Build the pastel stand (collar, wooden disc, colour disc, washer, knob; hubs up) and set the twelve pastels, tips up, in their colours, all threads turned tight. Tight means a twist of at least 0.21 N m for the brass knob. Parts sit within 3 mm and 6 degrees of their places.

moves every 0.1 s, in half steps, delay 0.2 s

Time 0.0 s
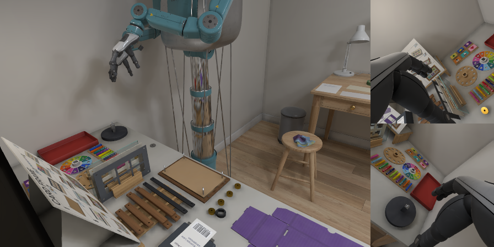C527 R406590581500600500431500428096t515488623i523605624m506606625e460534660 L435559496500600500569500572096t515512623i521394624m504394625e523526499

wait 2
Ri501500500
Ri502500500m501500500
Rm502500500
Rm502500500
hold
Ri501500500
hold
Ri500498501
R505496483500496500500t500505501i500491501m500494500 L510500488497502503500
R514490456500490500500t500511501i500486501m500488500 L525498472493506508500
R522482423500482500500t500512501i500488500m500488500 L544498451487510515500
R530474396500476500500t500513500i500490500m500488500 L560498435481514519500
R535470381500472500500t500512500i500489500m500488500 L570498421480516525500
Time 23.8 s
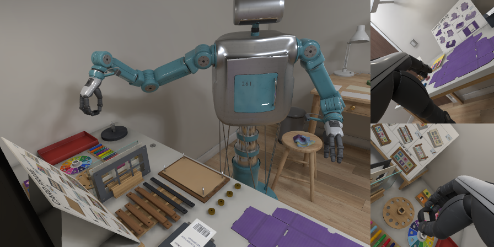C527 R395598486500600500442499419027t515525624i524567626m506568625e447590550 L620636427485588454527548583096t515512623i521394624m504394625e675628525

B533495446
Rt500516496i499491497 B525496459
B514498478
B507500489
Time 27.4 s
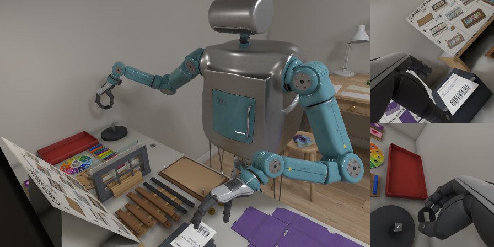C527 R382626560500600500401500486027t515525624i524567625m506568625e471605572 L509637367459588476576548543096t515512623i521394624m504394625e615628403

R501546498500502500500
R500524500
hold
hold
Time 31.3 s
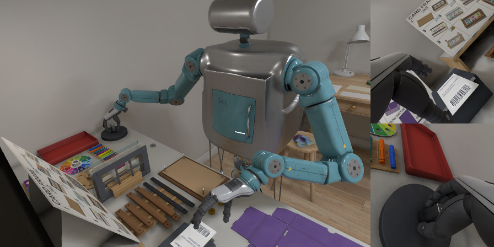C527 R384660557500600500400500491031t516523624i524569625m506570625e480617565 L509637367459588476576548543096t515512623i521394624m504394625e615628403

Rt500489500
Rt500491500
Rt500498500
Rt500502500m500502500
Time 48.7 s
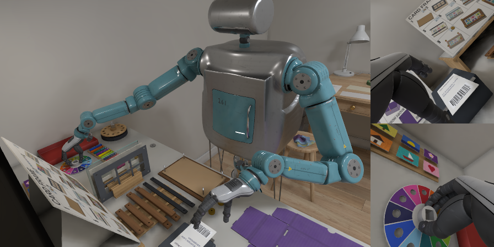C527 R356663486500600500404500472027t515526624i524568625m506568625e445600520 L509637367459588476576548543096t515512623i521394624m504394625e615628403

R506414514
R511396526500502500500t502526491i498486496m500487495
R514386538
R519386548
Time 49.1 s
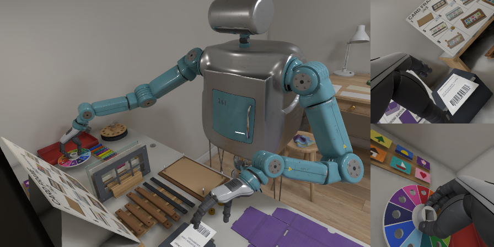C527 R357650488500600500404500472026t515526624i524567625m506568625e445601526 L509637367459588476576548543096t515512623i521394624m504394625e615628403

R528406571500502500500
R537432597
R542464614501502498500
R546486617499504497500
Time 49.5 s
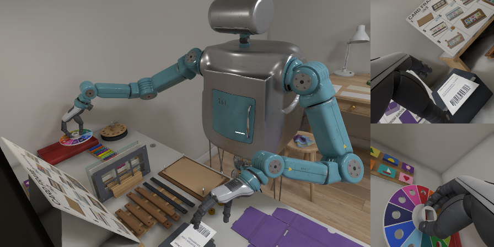C527 R362629500499600500404499474026t515526624i524567625m507568625e445597541 L509637367459588476576548543096t515512623i521394624m504394625e615628403

R545498612
R544498610
R543500612501502498500
R544504616501504498500
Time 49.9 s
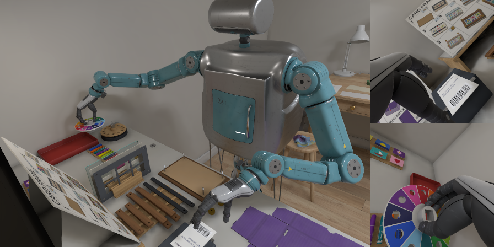C527 R371626524500600499403499475026t515526624i524567625m507568625e455593564 L509637367458588476576548543096t515512623i521394624m504394625e615628403

R541512611
R538522600502504501500
R529534576
R521546555
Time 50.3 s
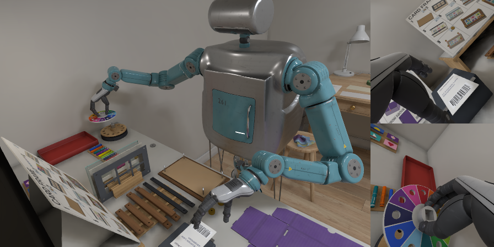C527 R380627546500600499403499477026t515526624i524567625m507568625e468598575 L509637367459588476576548543096t515512623i521394624m504394625e615628403

R513548533t504526491m499487495
R507546519
R502530507
hold
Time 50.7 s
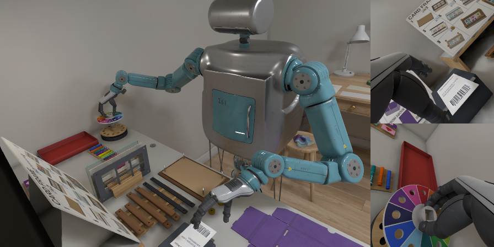C527 R384636557499600500402499478026t515526624i524567625m507568625e476604577 L509637367459588476576548543096t515512623i521394624m504394625e615628403

R500502500
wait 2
R500506500500502500500
R501512498
R501520498
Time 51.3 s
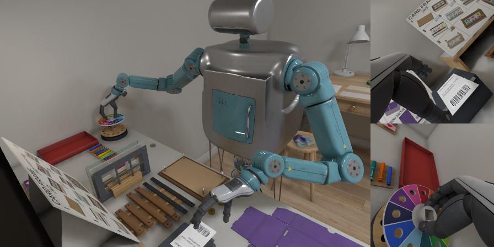C527 R385639557500600500402500478026t516526624i524567625m506568625e477605576 L509637367459588476576548543096t515512623i521394624m504394625e615628403

R500522500
R499520502
R500516500
R500514500
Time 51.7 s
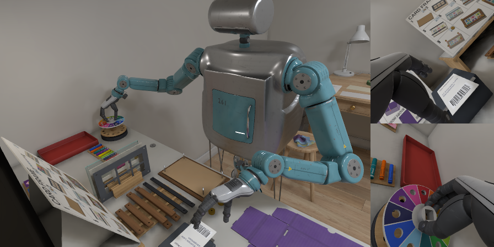C527 R385643557500600500402500479026t516526624i524567625m506568625e478606576 L509637367459588476576548543096t515512623i521394624m504394625e615628403

R500514500
R500512500
R500510500
hold
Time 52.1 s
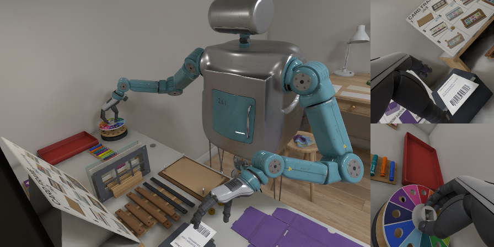C527 R385646557500600500402500479026t516526624i524567625m506568625e478607575 L509637367459588476576548543096t515512623i521394624m504394625e615628403

hold
Rt502526492
hold
hold
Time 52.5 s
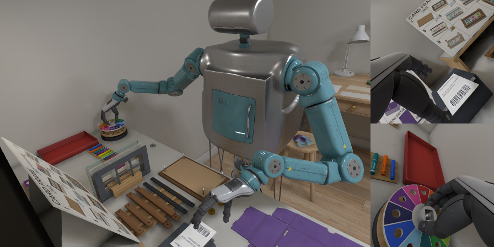C527 R385647557500600500402500479026t516526624i524567625m506568625e478608575 L509637367459588476576548543096t515512623i521394624m504394625e615628403

R500506500
R500512500500502500500
R500514500
R500512500
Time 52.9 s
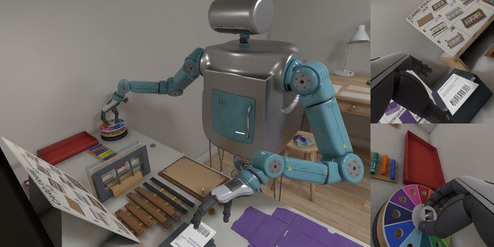C527 R385648557500600500402500479026t515526625i524567625m506568625e478608575 L509637367459588476576548543096t515512623i521394624m504394625e615628403

R500508500
R500506500
R500504500
hold
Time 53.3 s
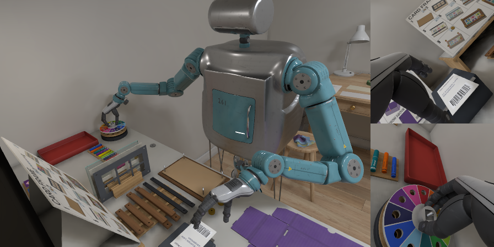C527 R385650557500600500402500480026t515526625i524567625m506568625e479609574 L509637367459588476576548543096t515512623i521394624m504394625e615628403

hold
Rt501513497i499493498m500493498
Rt500499500i500499500m500499500
Ri500501500m500501500
Rt500499500i500502500m500502500
Rt500499500i500502500m500502500
Rt500498500i500503500m500503500
Rt500492500i500508500m500508500
Rt500492500i499508500m500508500
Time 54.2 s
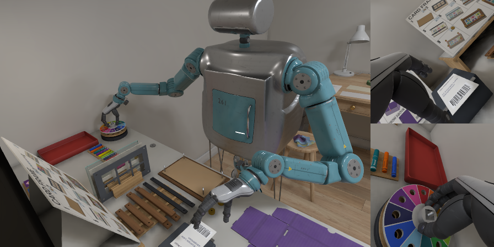C527 R385651557500600500402500480032t515523625i525570626m506571626e479609574 L509637367459588476576548543096t515512623i521394624m504394625e615628403

R500500500m500505500
hold
hold
hold
R500492500
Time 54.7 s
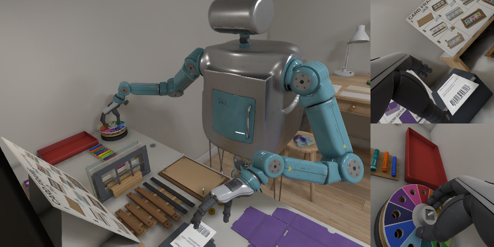C527 R385651557500600500402500480048t515515625i524578626m506578626e479609574 L509637367459588476576548543096t515512623i521394624m504394625e615628403

R500476500
R500464500
R500462500
R500470500
hold
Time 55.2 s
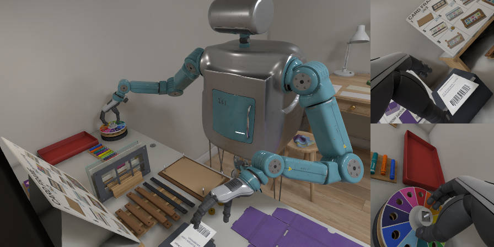C527 R385647557499600500402499480048t515515625i524578626m506578626e478608575 L509637367459588476576548543096t515512623i521394624m504394625e615628403

hold
hold
Ri500501500m500499499
Rt500494500i498508501m499489495
Rt500484501i495518501m499474480
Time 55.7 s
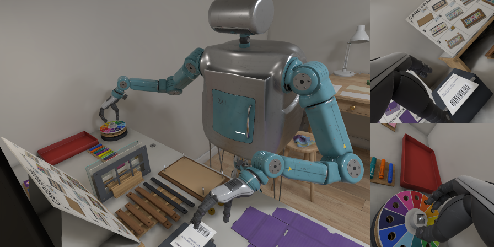C527 R385643557500600500402500480048t515515625i524578626m506578626e478607575 L509637367459588476576548543096t515512623i521394624m504394625e615628403

Rt500477499i494522499m499468461
Rt501479498i494518497m500480461
Ri498510497m501492471
Ri498504498m501499488
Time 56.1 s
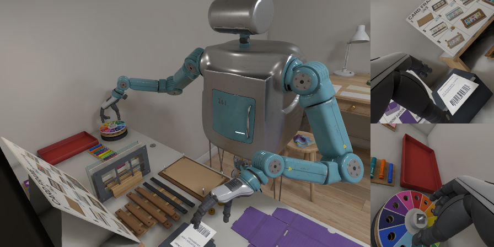C527 R385643557500600500402500480058t515500626i519596627m505552604e478607575 L509637367459588476576548543096t515512623i521394624m504394625e615628403

Rt500498499m501499494
hold
hold
hold
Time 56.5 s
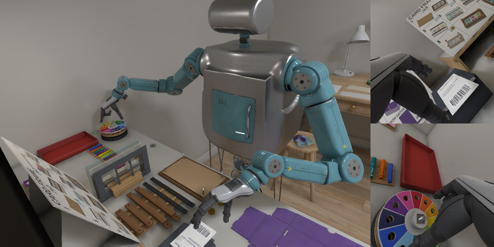C527 R385643557500600500402500480070t516488623i516602625m506544576e478607575 L509637367459588476576548543096t515512623i521394624m504394625e615628403

hold
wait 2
R519484487500488500500t499510502i499498500
R542468473500476500500t499515502i499492500
R569462459500462500500t500516499i500490500
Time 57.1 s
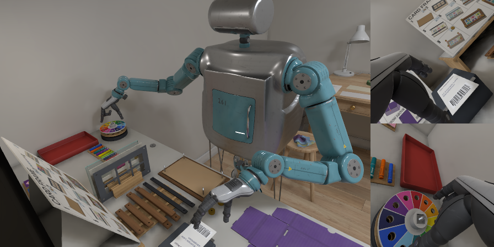C527 R385643557500600500402500479069t516488623i516601625m507544574e478607575 L509637367459588476576548543096t515512623i521394624m504394625e615628403

R588468446500452500500t500513493
R604482436501442498500t500511486i500492490
R612494430499436497500t501510485i500489484
R614498428499434497500t500505491i500490483
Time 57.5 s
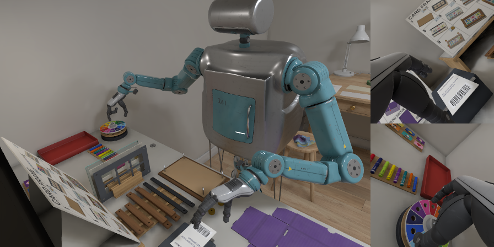C527 R400636547499600500412499452044t515507620i515590625m507544574e485607579 L509637367459588476576548543096t515512623i521394624m504394625e615628403

R614502428499434497500t500505494i500498492
R612512430499436497500t500503497i501497496
R604524434499440497500t500503499i500497500m500500499
R584548446501452498500t500501499i500498499m499500500
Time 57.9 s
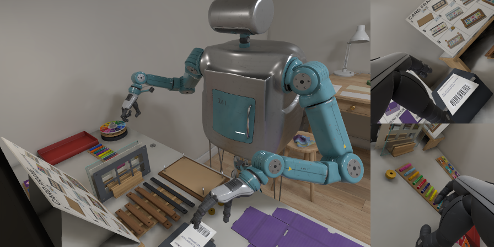C527 R423635532499600500444500417030t516516608i516579609m507544574e496609581 L509637367459588476576548543096t515512623i521394624m504394625e615628403

R562568461501466498500i500499500
R541574475499478497500
R526568485498488499500
R513558491498494499500
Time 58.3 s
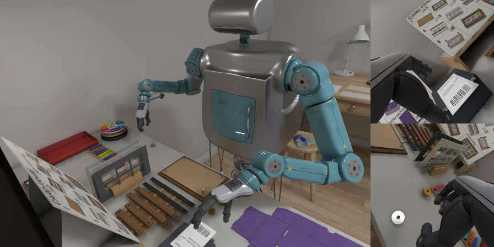C527 R439646522500600501472501404027t516518606i516576608m506544574e503611581 L509637367459588476576548543096t515512623i521394624m504394625e615628403

R506546495
R503526499
hold
hold
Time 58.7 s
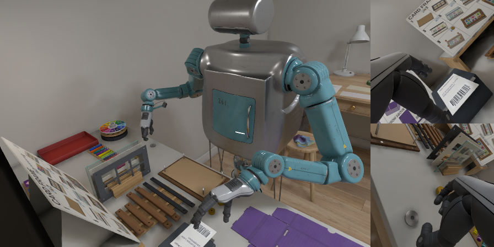C527 R442657520500600500476500403027t516518606i516576608m506544574e506614579 L509637367459588476576548543096t515512623i521394624m504394625e615628403

hold
R507514498
R515528498
R516534501
R510532501
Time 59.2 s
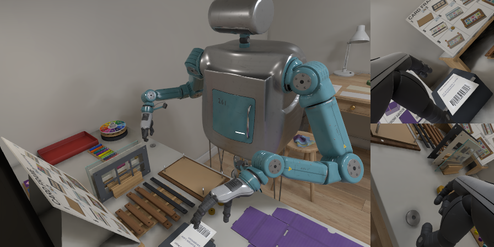C527 R443659520500600500476500403027t516518606i516576608m506544574e507614578 L509637367459588476576548543096t515512623i521394624m504394625e615628403

R504532499502498501500
R500528500
R500522500
R500516500
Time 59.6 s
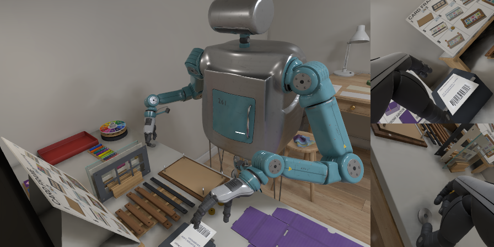C527 R445666520500600500476500403027t516518606i516576608m506544574e510616577 L509637367459588476576548543096t515512623i521394624m504394625e615628403

R500508500
hold
hold
Rt501502500i501497500
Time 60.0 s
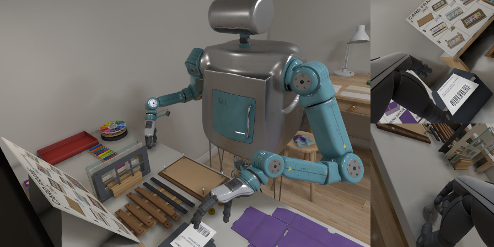C527 R445669520500600501477501403027t516518606i516576608m506544574e510616576 L509637367459588476576548543096t515512623i521394624m504394625e615628403

Rt501504500i501495500
Rt501504500i501495500
Rt500503500i500495500
Rt500502500i500495500
Rt500502500i500495500
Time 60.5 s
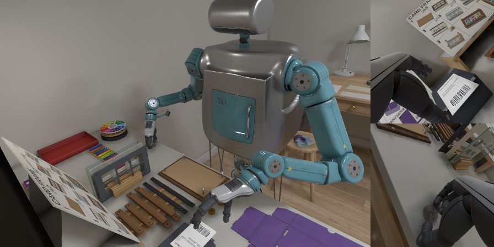C527 R445669520500600501476501403021t517521606i517571608m506544574e510616576 L509637367459588476576548543096t515512623i521394624m504394625e615628403

Rt501503500i501495500
Rt501503500i501495500
Rt501504500i501495500
Rt499500500i500499499
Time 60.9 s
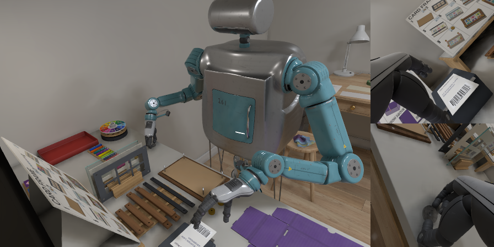C527 R445669520500600501476501403016t517524606i517566608m506544574e510616576 L509637367459588476576548543096t515512623i521394624m504394625e615628403

Rt499502499i500497498m501500498
Rt499503498i500496497m501500497
R500496500t500504498
R498474499500502500500t500503499i501495498m500500497
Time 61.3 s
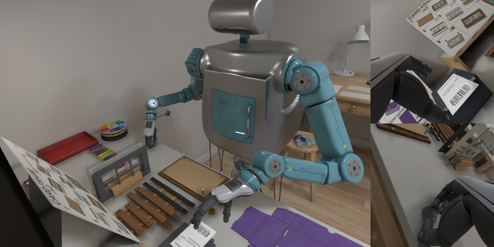C527 R445669520500600501476501403014t517525607i518565608m506544574e510616576 L509637367459588476576548543096t515512623i521394624m504394625e615628403

R496444501500504500500m500500497
R487414507500508500500m500500497
R479394514498516499500
R466384521500524500500m500500497e474480515
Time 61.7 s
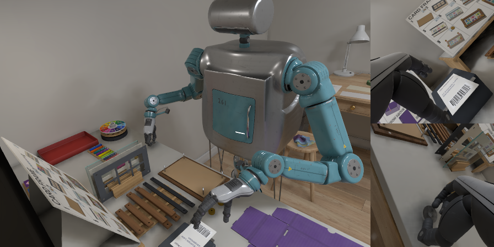C527 R445664520500600501475501403014t517526607i517566608m506544570e510615578 L509637367459588476576548543096t515512623i521394624m504394625e615628403

R454386526500534500500
R434408538500550500500
R413436551500564500500m500501498
R403466558500572500500
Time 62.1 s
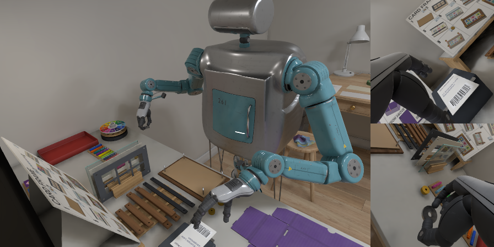C527 R438640524500600500459500409014t517526607i518566608m507544567e505610581 L509637367459588476576548543096t515512623i521394624m504394625e615628403

R398488561500576500500
R398500561500576500500
R398502559502576501500
R401504557502576501500
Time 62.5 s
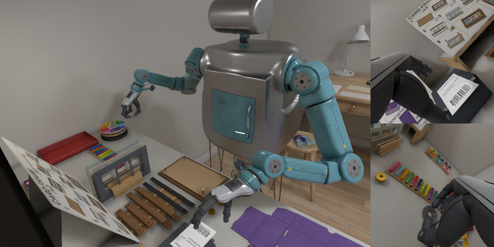C527 R419631536501600500421500439014t517526607i518566608m507545565e496609581 L509637367459588476576548543096t515512623i521394624m504394625e615628403

R405506557501574503500
R413514553501566503500
R421524547502558501500
R438540537502544501500
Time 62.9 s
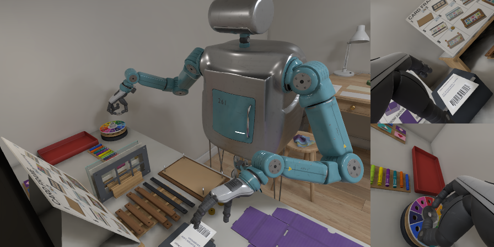C527 R399632548501600499401501489014t517526607i518566608m507545565e485609577 L509637367459588476576548543096t515512623i521394624m504394625e615628403

R456550526502530501500
R474552515502516501500
R487544507
R497528501502502501500
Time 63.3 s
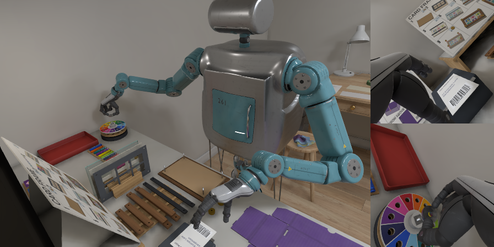C527 R385639556501600499402501522014t517526607i518566608m507545565e476608573 L509637367459588476576548543096t515512623i521394624m504394625e615628403

hold
hold
R500500500
hold
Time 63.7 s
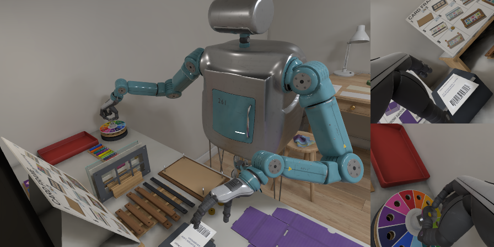C527 R384645557501600500403501525014t517526607i518566608m507545565e476610571 L509637367459588476576548543096t515512623i521394624m504394625e615628403

R499504502
R501510503
R501514503
R501512503
R500510500
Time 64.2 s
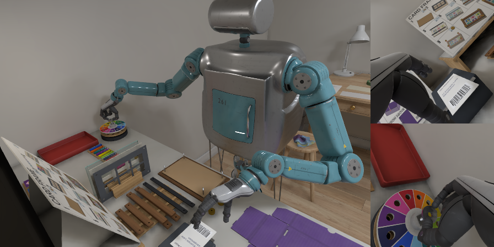C527 R384646557501600500403501525014t517526607i518566608m507545565e476610571 L509637367459588476576548543096t515512623i521394624m504394625e615628403

R500510500
R500510500
R500510500
R500510500
